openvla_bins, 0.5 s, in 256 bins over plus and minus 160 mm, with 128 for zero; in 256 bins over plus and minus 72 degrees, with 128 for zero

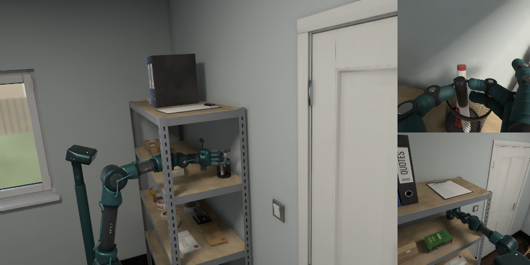R 124 134 1669, 89 -5 46, 46 -1 -89, 18, tips 0 -22 129, 35 78 145, 12 14 131, -12 16 131, -35 82 144. Camera 1884, -7 -98 -20

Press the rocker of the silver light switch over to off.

128 128 128 128 128 128 60 128 128 127 128 142 119 128 131 128 128 130 128 128 141 118
